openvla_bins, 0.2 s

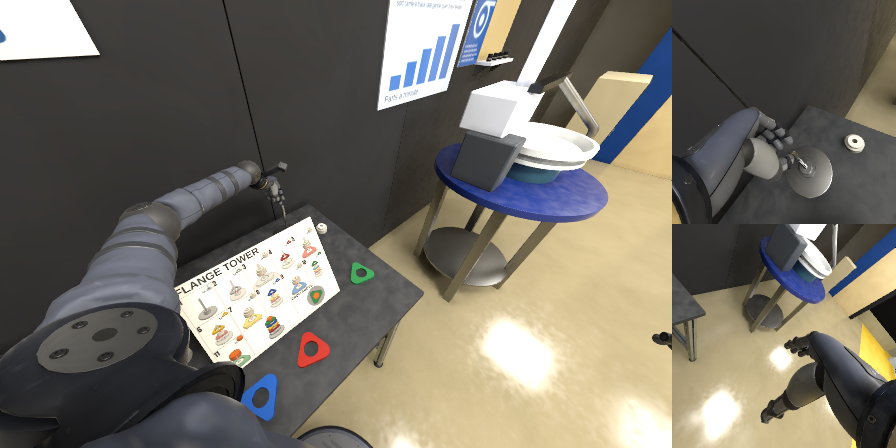R 462 206 293, 0 74 67, 50 -58 64, 96, tips 15 -12 123, 21 106 124, 4 106 125, -13 107 122, -28 104 102. L -222 -97 892, 26 68 68, 17 66 -73, 14, tips 13 -32 123, 23 -61 127, 2 -62 126, -12 -60 122, -28 -61 109. Base. Head 30 42. Camera 735, 0 -74 -67

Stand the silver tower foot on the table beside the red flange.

128 128 128 128 128 128 255 128 128 128 128 128 128 128 128 128 128 128 128 128 128 128 127 126 129 133 137 109 65 129 130 129 127 126 128 128 126 128 128 125 128 128 124 128 128 128 128 128 128
